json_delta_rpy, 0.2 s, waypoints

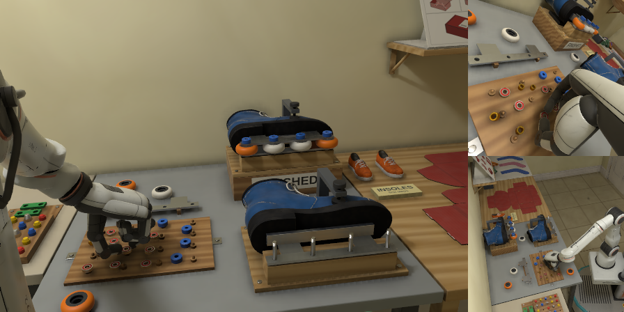R 531 147 17, 0 0 -100, 74 -67 0, 4, tips 25 47 155, 25 82 157, 9 61 92, -14 58 82, -30 59 75. Base. Camera -110 -239 516, 90 20 -38, 19 -98 -5

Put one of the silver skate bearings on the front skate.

{"arm": {"position": {"x": -0.4, "y": -0.2, "z": 10.3}, "grip": 0.00, "thumb": {"thumb_x": 0.2, "thumb_y": 4.9, "thumb_z": -2.1}, "index": {"index_x": 0.5, "index_y": -5.0, "index_z": -2.4}, "middle": {"middle_x": 0.0, "middle_y": 2.0, "middle_z": -2.0}, "ring": {"ring_x": -1.0, "ring_y": 2.0, "ring_z": -2.0}, "little": {"little_x": 0.0, "little_y": 1.0, "little_z": -2.0}}}
